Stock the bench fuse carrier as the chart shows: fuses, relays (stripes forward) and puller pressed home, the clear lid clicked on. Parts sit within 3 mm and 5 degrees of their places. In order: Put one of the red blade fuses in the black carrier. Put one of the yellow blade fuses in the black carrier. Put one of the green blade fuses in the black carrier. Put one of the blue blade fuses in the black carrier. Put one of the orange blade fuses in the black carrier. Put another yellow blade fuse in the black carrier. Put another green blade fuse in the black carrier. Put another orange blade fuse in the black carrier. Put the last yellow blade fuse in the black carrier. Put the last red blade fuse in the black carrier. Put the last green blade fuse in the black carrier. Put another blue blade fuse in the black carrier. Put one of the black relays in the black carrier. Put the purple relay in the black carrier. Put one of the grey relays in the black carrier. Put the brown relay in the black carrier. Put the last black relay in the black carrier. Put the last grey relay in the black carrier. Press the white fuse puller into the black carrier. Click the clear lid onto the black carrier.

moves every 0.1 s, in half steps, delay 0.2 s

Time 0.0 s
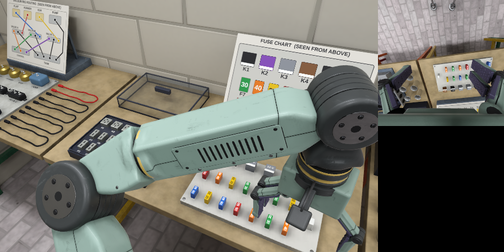C541 R536611305500600501419500559120e454586307

hold
B501501500
B502505501
B505509502
B507515503
B509519504
B511523505
B514527506
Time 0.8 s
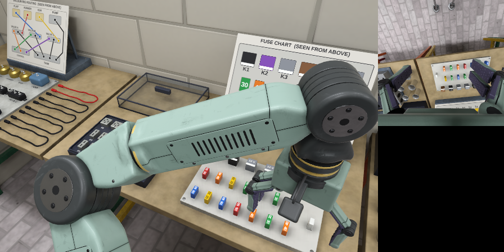C541 R534611309500600501419499558120e452586310

B516532507
B517535508
B518538508
B519539509
B521542509
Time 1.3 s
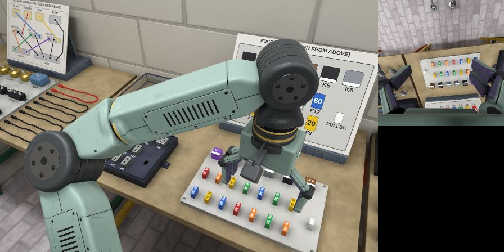C541 R524611325500600501417499556120e441586325

B522544510
B522545510
B522545510
B522545510
B522545510
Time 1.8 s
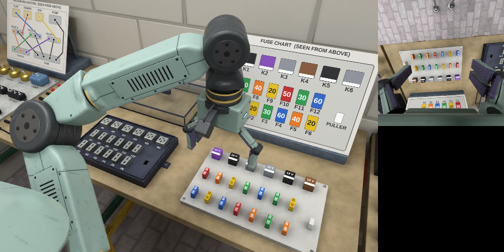C541 R509611347500600500416500554120e425586346

B521543509
B521543509
B520540509
B518537508
B517534507
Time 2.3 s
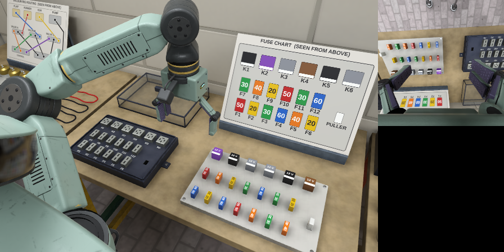C541 R489611374500600500414500550120e407586368

B515531507
B514528506
B511524505
B510520504
B507514504
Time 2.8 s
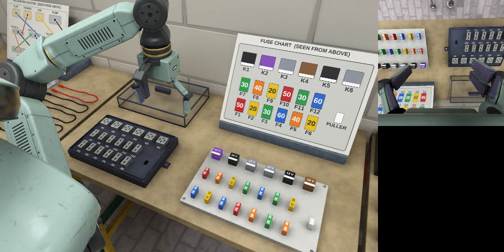C541 R475611392500600500412500548120e393586384

B505510502
hold
hold
hold
hold
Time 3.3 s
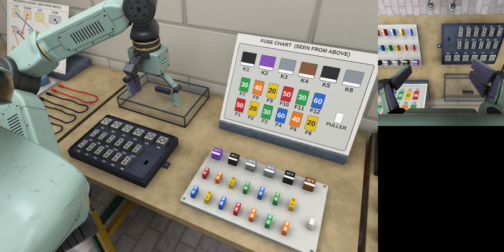C541 R469611399500600500412500547120e387586390

hold
hold
hold
R503502499500492500460
R505506498500482500460
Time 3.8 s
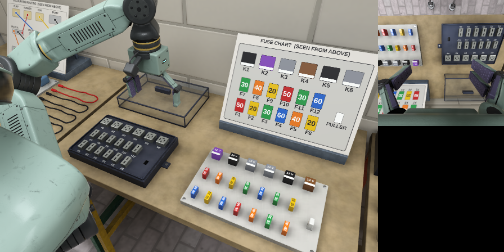C541 R469611399500600501412500547120e387586390

R510510494500470500460e506504506
R514514491500458500460e509504509
R522520489500448500460e513504509
R525526486500440500460e515502510
R532532483500428500460e520508518
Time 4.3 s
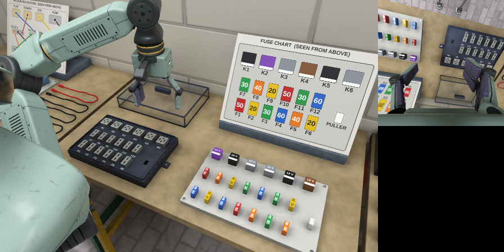C541 R472613398500600500403500523095e388586391

R535534480500418500460e527518526
R539538478500414500460e533524531
R539538478500412500464e534524530
R538538480500414500500e530510520
R540538480498412499500e530508516
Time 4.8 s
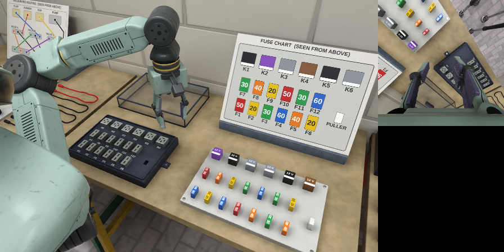C541 R481622393499600500410499456049e395589396

R538538480500412500500e533512520
R538540480500412500500e537524524
R538540480501412498500e536528526
R535542480501412498500e534520518
R533544481500414500500e531514514
